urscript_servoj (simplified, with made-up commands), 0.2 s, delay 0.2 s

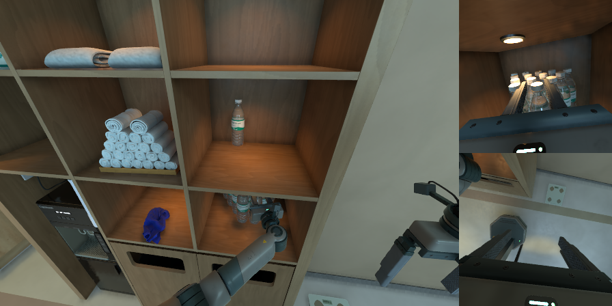R joints -21 114 20 138 -77 72 -125, 383 -385 1204, 0 0 -100, 0 -100 0, 128. L joints 34 -11 -49 66 -70 -63 83, 802 -60 1085, 97 23 3, 23 -97 1, 46. Torso joints 886. Base. Head 6 29. Camera 145 5 1638, 87 9 -48, 10 -99 0
right: servoj([-0.3727, 1.9978, 0.3519, 2.4096, -1.3395, 1.2482, -2.1849])
right: rq_move(0)
left: servoj([0.5934, -0.1954, -0.8501, 1.1592, -1.2215, -1.0969, 1.4561])
left: rq_move(163)
set_torso([0.886])
set_base([0.000, 0.000, 0.0000])
set_head([0.1009, 0.5008])

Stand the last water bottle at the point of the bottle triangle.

right: servoj([-0.3711, 1.9973, 0.3518, 2.4103, -1.3390, 1.2491, -2.1848])
left: servoj([0.5375, -0.1839, -0.8620, 1.2670, -1.2078, -1.1185, 1.3842])
left: rq_move(149)
set_base([0.000, 0.000, -0.0002])
